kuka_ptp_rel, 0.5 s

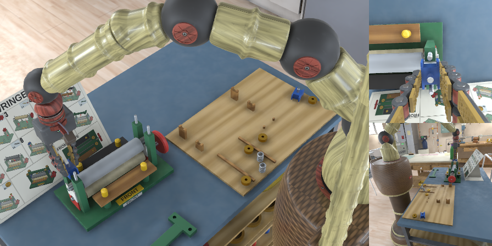R joints -34 43 24 61 -1 53 38, 640 409 1057, 0 -1 -100, 5 100 -1, 29. Torso joints 413. Base. Camera -245 782 2110, 52 -47 -71, -70 -71 -4

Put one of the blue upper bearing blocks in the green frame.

PTP_REL {A1 0.03, A2 0.54, A3 0.34, A4 -0.05, A5 -0.01, A6 -0.83, A7 -0.01}
GRIP(19.3)
